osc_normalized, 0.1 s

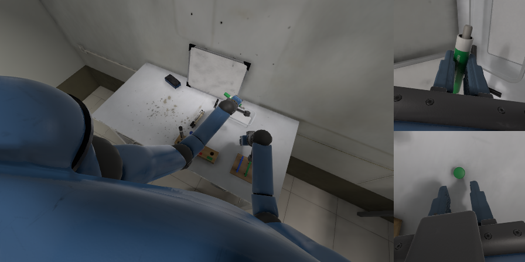R 540 -66 811, 34 16 -93, 42 -91 0, 33. L 728 47 873, 76 -15 -63, -57 30 -76, 19. Base. Camera 91 27 1603, 45 19 -87, 40 -92 0

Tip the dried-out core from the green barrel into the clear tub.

[-0.139, -0.046, 0.008, 0.006, -0.020, -0.094, 0.37, 0.002, -0.008, -0.019, 0.112, -0.022, 0.004, 1.00, 0.000, 0.000, 0.000]
